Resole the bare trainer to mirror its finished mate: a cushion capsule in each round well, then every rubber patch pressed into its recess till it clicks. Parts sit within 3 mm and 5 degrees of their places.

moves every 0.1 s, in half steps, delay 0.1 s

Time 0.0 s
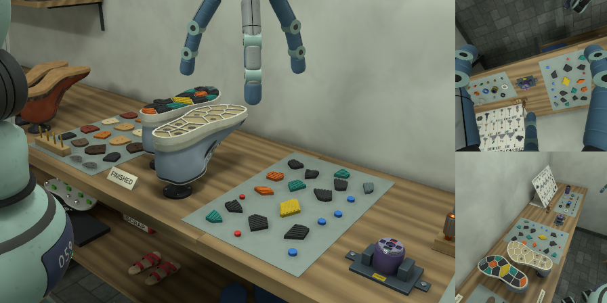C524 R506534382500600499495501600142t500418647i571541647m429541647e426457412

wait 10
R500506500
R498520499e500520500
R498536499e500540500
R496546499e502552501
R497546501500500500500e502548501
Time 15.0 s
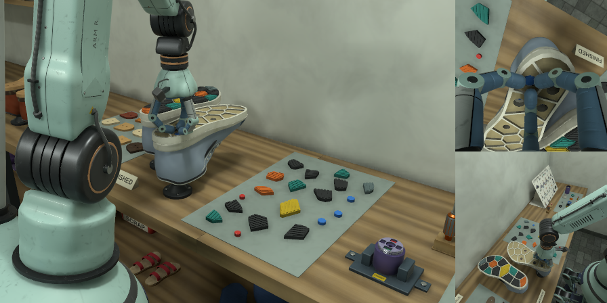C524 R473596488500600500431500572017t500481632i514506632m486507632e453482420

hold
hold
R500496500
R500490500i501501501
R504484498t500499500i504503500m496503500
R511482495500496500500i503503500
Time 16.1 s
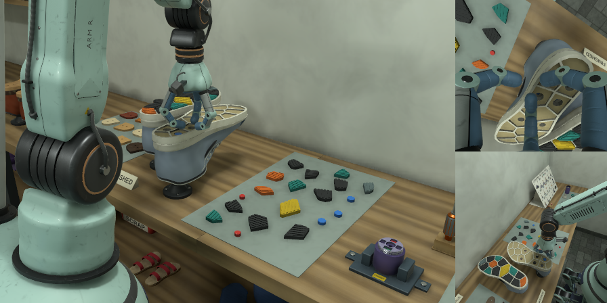C524 R486592483499600500424499565027t500478632i519510632m481511632e452482419

R596524461499484497500
R595530460499482497500
R593534462498482499500
R594536465499484497500
R592540463499484497500
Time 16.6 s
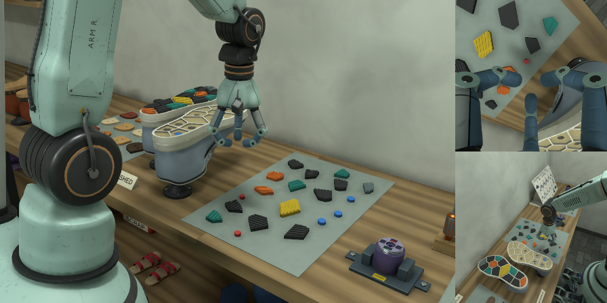C524 R509598473499600500415499553027t500478632i519511632m481511632e459484425

R591542462501484498500
R590546464500484500500
R586550466499484497500
R586556466499484497500
R580560467499484497500
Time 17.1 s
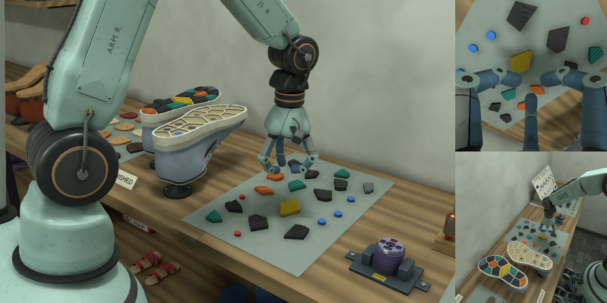C524 R534610463499600500408499540027t500478632i519511632m481511632e475491432

R575566471499486497500
R559568477499488497500
R540566484500492500500
R520552492500496500500
R508536496
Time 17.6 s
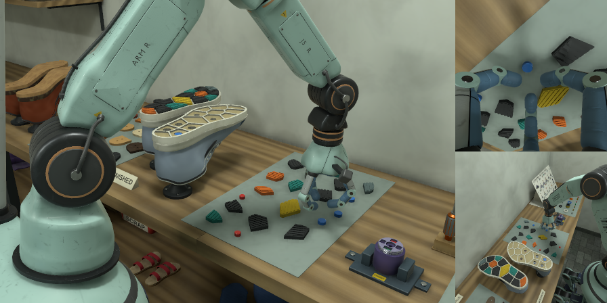C524 R551627456499600500404499528027t500478632i519511632m481511632e494503435

R503520499499500497500
hold
hold
hold
R499508502
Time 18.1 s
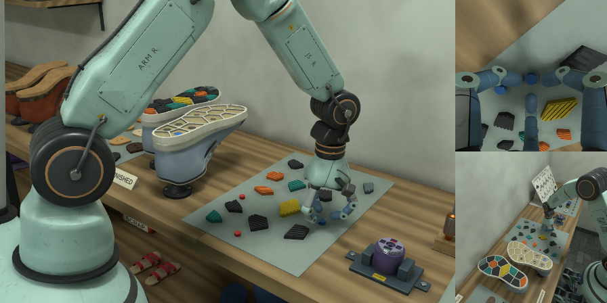C524 R552632455500600500404500528027t500478632i519511632m481511632e497505436

R499516502
R500514500
R500508500t500505500i496498500m504498500
R500504500
Ri496498500m504498500
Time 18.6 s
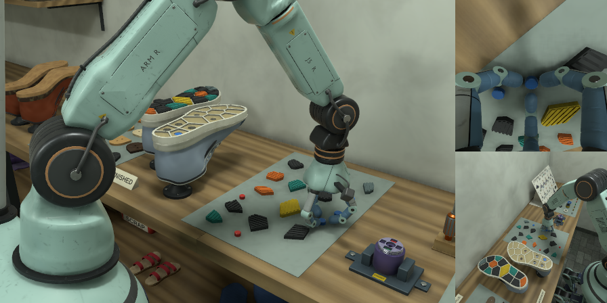C524 R552635456500600500404500528023t500481632i517510633m483510632e498507437

Rt500504500i496497500m504498500
Ri496497500m504498500
Rt500503500i496498500m504498500
Rt500504500i495498500m504497500
Rt500499500i499500500m500499500
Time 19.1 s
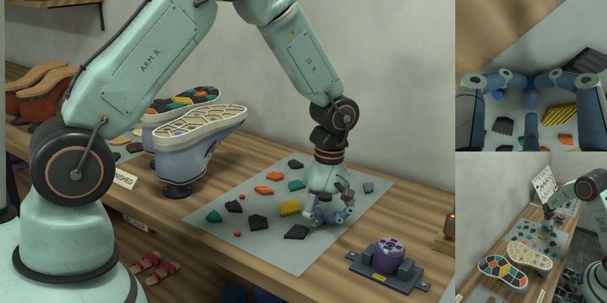C524 R552635456500600500404500528012t500485633i512507633m488507633e498507437

Rt500501498i497498497m503498497
Rt500503497i495497495m505497495
R500500500i496497496m505498496
R497488501i495497497m505497497
R494470501t500505497i494497496m506496496
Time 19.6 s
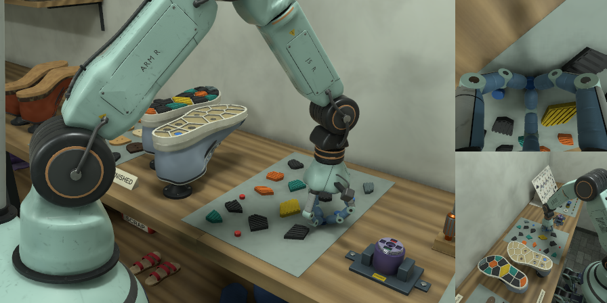C524 R552634456500600500404500528012t500485632i511506632m488507632e497506437

R487444505i494496496m507496496
R473424511t500506497
R452414521
R435414528
R422422534
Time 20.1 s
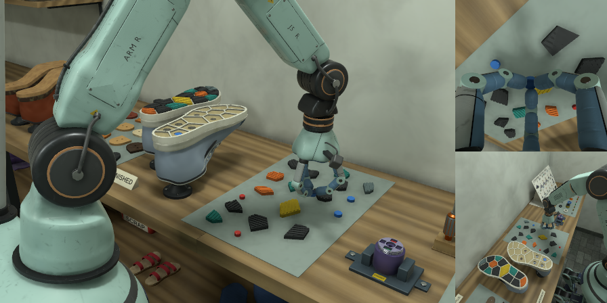C524 R544617459500600500404500528012t500485633i512506632m488507633e486497434

R414430538
R407438541
R403446543
R400454544
R399460545
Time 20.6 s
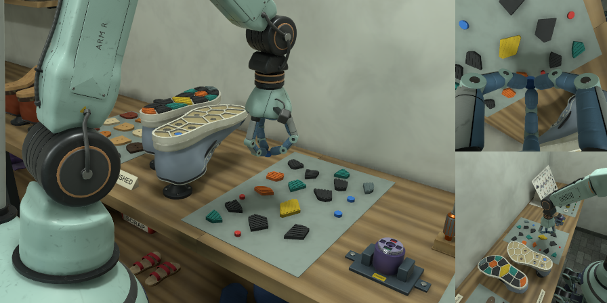C524 R520599470501600500404501528012t500485633i512506632m488507633e465486428

R397464546
R394470546
R393474548
R394480549
R393486548
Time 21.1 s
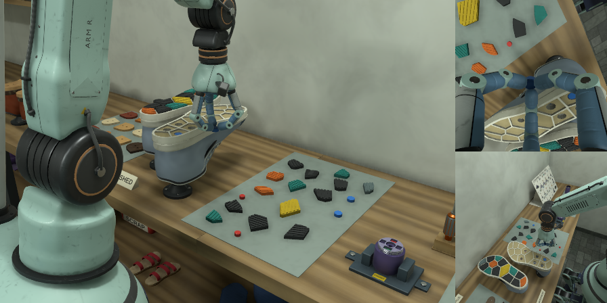C524 R488590484501600500404501528012t500485633i512506632m488507633e452482419

R395494548
R410502540t500506496m506495495
R431510531
R455516520
R478518512
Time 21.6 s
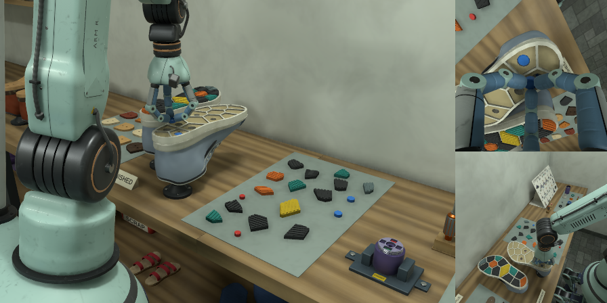C524 R468590493501600500404501528012t500485633i512506632m488507633e453482419

R491512506
hold
hold
hold
R498506499
R498514499
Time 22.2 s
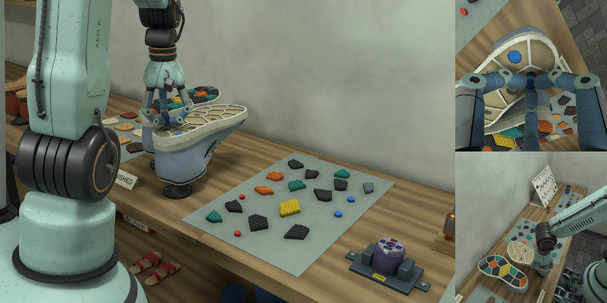C524 R466592494500600500404500528012t500485633i512506632m488507633e453483422

R499516502
R499512502
R500506500i495495496m506494495
R500504500
hold
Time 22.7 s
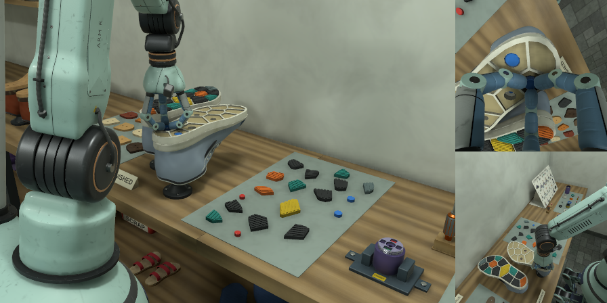C524 R466595494500600500404500528012t500485633i512506632m488507633e454483423

hold
hold
Rt500503498i497498498m503497498
Rt500499500i499500500m501501500
Rt500498500i502501500m499502500
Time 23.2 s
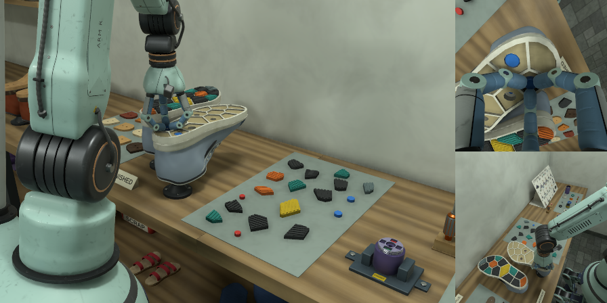C524 R466596494500600500404500528012t500485633i512505633m487506633e454483424

Rt500495500i504503500m497503500
Rt500496500m496503500
Rt500498500i503503500
Rt500499500
hold
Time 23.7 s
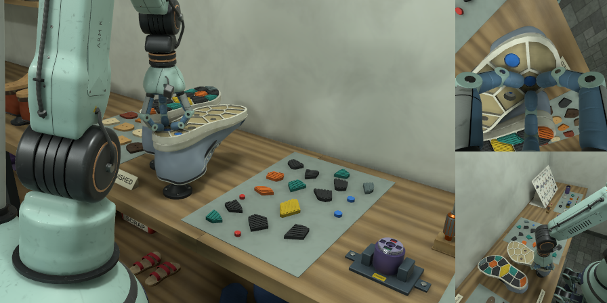C524 R466595494500600500404500528021t500481632i516509633m484509633e454483424

R500498500
R500490500
R503482499t500497500i502502500m497502500
R507478497
R526476491t500498500m498501500
R553474483
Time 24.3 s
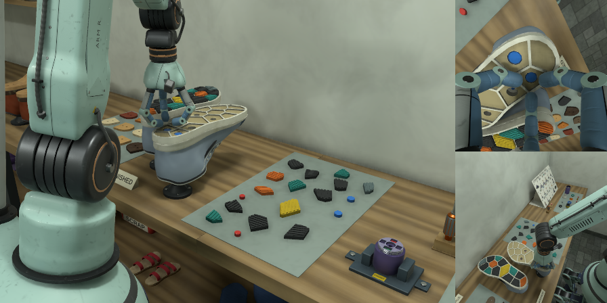C524 R467591494500600500404500528026t500478632i518510633m482511633e453482420

R577482475
R594494472
R602508470
R605518467
R605524467
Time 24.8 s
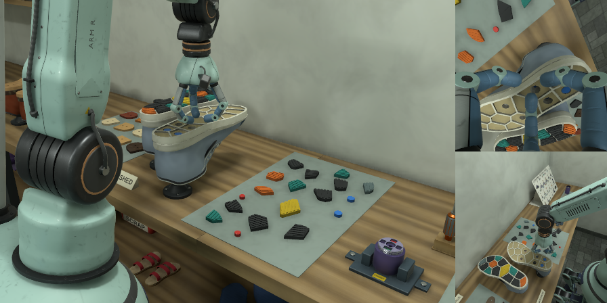C524 R490590486499600500404499528027t500478632i519511633m481511633e454483422

R603528468
R603532468
R602536467
R601540469
R599544471
